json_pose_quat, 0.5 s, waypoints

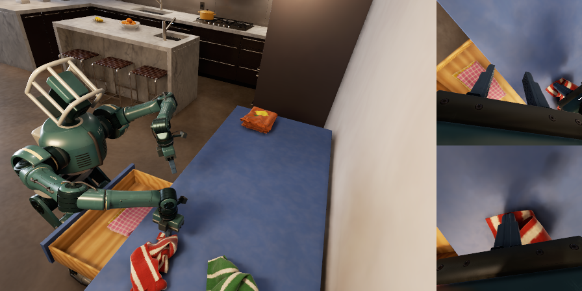R 597 -145 859, -1 0 -100, 100 -1 -1, 0. L 490 79 1000, 24 1 -97, 63 -76 15, 50. Base. Camera 936 -701 1761, -25 78 -57, 93 36 10
{"right": {"position": [0.597, -0.145, 0.859], "rotation": [0.004, -0.709, -0.705, 0.003], "gripper": 0.000}, "left": {"position": [0.490, 0.079, 1.000], "rotation": [0.036, 0.931, 0.345, 0.116], "gripper": 0.050}, "base": [0.000, 0.000, 0.000]}

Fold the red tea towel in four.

{"right": {"position": [0.597, -0.145, 0.852], "rotation": [0.004, -0.710, -0.705, 0.002]}, "left": {"position": [0.488, 0.080, 1.000], "rotation": [0.034, 0.945, 0.300, 0.125]}}
